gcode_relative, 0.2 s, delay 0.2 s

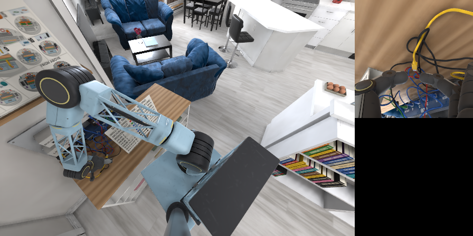R 515 433 903, 39 -16 -91, 61 79 12, 22, tips 0 -24 158, 30 120 161, 0 22 160, -30 125 157. Base. Camera -7 158 1809, 41 -35 -84, -65 -76 0

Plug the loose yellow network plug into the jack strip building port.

G91 G1 X7.4 Y0.6 Z-2.1 A0.2 B-0.1 C1.4 S22.2
M100 (index) 0.0 -1.0 0.8
